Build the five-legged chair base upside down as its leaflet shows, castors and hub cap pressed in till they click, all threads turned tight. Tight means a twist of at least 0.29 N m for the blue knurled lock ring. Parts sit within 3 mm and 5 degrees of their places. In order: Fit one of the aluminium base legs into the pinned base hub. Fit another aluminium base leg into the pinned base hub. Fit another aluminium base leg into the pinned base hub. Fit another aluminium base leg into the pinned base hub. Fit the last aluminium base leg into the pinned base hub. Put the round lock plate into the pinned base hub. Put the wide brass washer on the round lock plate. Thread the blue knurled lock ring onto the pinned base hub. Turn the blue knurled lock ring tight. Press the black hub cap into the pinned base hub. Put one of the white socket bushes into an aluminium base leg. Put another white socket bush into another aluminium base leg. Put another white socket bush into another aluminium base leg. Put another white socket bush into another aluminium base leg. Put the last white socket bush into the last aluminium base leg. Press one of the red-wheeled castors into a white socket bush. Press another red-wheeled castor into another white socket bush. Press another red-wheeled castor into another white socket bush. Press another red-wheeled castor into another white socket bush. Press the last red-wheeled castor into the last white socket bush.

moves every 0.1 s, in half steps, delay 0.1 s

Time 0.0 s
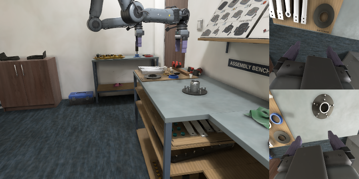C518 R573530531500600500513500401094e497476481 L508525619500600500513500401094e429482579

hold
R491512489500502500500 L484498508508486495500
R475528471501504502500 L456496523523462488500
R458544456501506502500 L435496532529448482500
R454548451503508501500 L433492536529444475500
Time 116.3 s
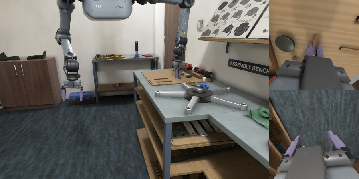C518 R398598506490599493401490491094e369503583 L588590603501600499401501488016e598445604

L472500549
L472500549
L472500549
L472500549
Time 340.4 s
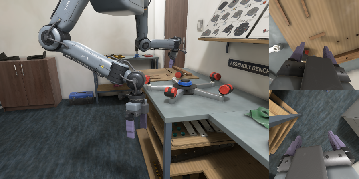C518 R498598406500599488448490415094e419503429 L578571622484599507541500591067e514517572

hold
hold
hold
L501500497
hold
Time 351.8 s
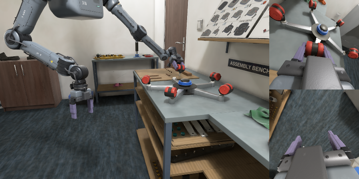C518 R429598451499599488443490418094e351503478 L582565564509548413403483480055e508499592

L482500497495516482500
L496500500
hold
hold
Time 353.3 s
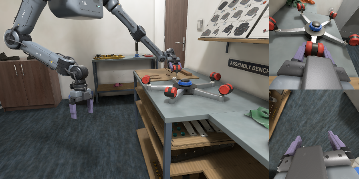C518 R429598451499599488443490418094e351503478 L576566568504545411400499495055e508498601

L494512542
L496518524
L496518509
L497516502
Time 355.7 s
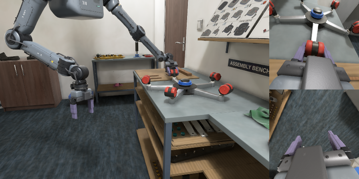C518 R430599451499599488443490418094e352503478 L575578579503548412400499496055e507498604

L502494496
hold
L502498499497498499500
hold
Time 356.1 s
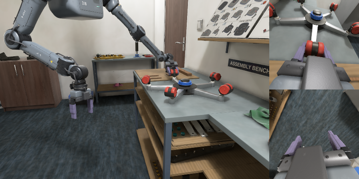C518 R429598451499599488443490418094e351503478 L575577579503545411400499496055e507498605

L502500499
hold
L502496499
L500492500
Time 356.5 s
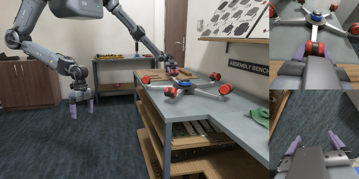C518 R429598451499599488443490418094e351503478 L575577579503544410400499496055e507498605

L500494500
L500500500
L499510498500500500500
L496520498503500501500
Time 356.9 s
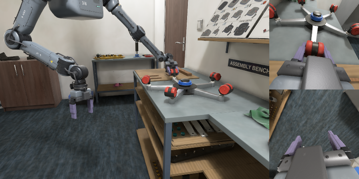C518 R429598451499599488443490418094e351503478 L575576579504544410400499495055e507498604

L492526498506500501500
L488530496507500503500
L486530492
hold
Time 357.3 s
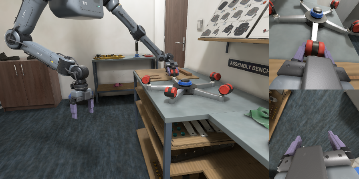C518 R430599451499599488443490418094e351503478 L575578580502548412400498497056e507498605

hold
hold
L489514490494498502500
L492506491493498500500e501498502
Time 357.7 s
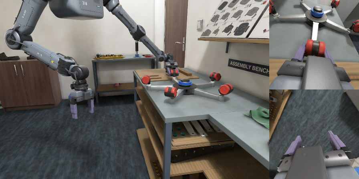C518 R430599451499599488443490418094e351503478 L575579580502548412400499496055e507498605

L497500492493498500500e499500491
L500494493492498498500e501500494
hold
hold
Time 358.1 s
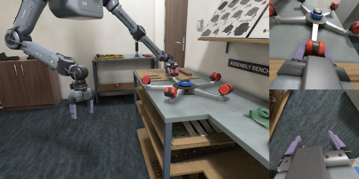C518 R429598451499599488443490418094e351503478 L575578579503545411400499496055e508498605

L501498497
hold
hold
L501496497
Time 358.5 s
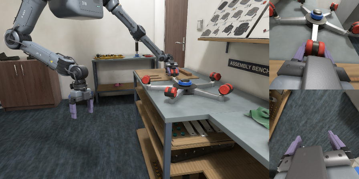C518 R429598451499599488443490418094e351503478 L575578579503544410400499496055e508497604

L499492498
hold
hold
L500508500
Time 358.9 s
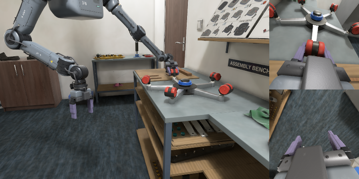C518 R429598451499599488443490418094e351503478 L575577579504544410400499496055e508498602

L499516498501500502500
L494520499504500502500
L492524498506498501500
L488530496507498503500e495508489
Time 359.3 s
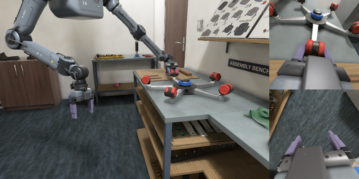C518 R430598451499599488443490418094e351503478 L575578579503545411400499496055e508497606

L486532492e495508489
L485530491503498501500e496506498
L484524489500498500500e495504503
Le495504503
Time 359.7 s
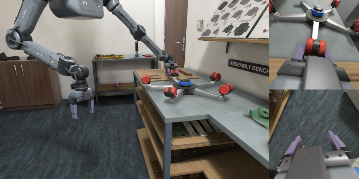C518 R430599451499599488443490418094e351503478 L575580580503548412400498496055e508497604

hold
L485518491
L492508491496498500500e501498509
L497496492492498498500e506492517
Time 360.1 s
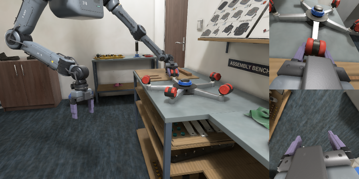C518 R430599451499599488443490418094e352503478 L575580580503548412400498496055e508497603

L500494493492498498500e505492511
hold
hold
hold
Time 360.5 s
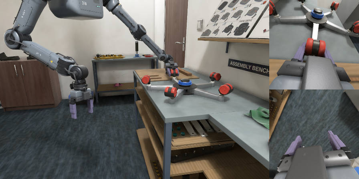C518 R429598451499599488443490418094e351503478 L575579579504545411400499496055e509496605

L501496497
L499492498
hold
L499500498
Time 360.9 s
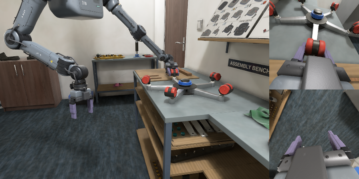C518 R429598451499599488443490418094e351503478 L575578579504545411400499495055e508497602

L499508498
L498516497
L494520499503500501500
L491526496507500503500
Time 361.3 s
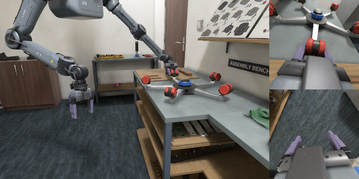C518 R429598451499599488443490418094e351503478 L575579579504543410400499495055e509496607

L487530494508500502500
L485530491507498503500
L485530491e500504496
hold
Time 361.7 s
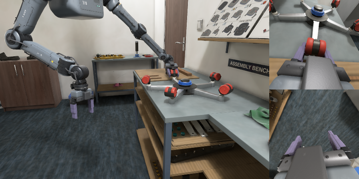C518 R430599452499599488443490418094e352503478 L575582580503548412400498496056e509495607

hold
hold
L485516491
L485516491500498500500e499502506
Le497502507
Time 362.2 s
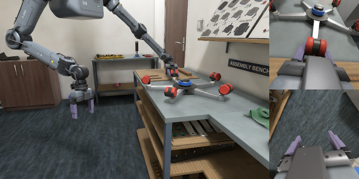C518 R430599451499599488443490418094e351503478 L576582580503547412400498495055e510494608

hold
hold
L487520491506500501500e489528438
L486516490512500500500
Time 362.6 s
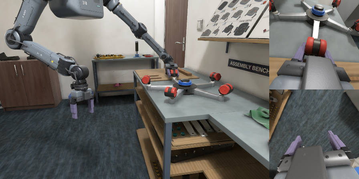C518 R430598452499599488443490418094e352503478 L576582580503547412400498495055e510493609

L486514490514498500500
L488510489514498500500
L490506488517500501500
L491506489519502500500
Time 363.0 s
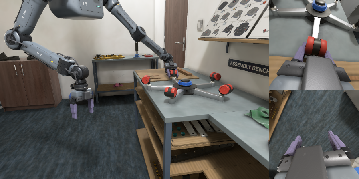C518 R430598452499599488443490418094e351503478 L575583580505557418400499494054e507500589

L491504489
L494504490504502500500
hold
hold
